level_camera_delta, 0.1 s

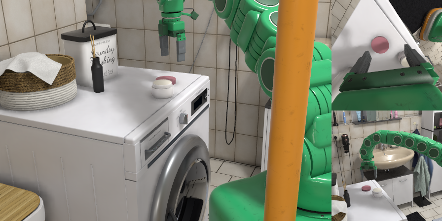R 13 392 1483, 1 100 -2, 54 -2 -84, 94. Camera 501, -1 38 93, 100 3 0

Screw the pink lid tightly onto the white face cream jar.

R485524510501484502500
